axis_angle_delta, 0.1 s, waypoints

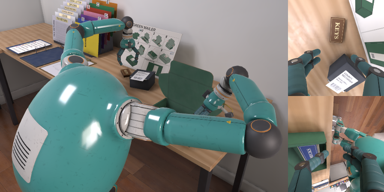R 340 -239 904, -37 37 -85, -92 -28 28, 36, tips 0 -27 146, 12 26 146, -12 26 146. L 545 460 875, 0 1 -100, 94 -35 0, 78, tips 0 47 146, 12 -47 147, -12 -49 147. Base. Camera -310 -723 1487, 55 66 -51, 77 -64 0

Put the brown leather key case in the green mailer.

right position: 0.0 0.0 0.0; rotation: -0.96 0.18 -0.23 0.3; thumb: 0.0 0.0 0.0; index: 0.0 -0.1 0.0; middle: 0.0 0.0 0.0
left position: 2.2 5.2 -2.5; rotation: 0.15 0.01 -0.99 1.8; gripper: 7.3; thumb: 0.0 -0.1 0.0; index: 0.0 0.4 0.0; middle: 0.0 0.5 0.0
base: 0.0 0.0 0.0
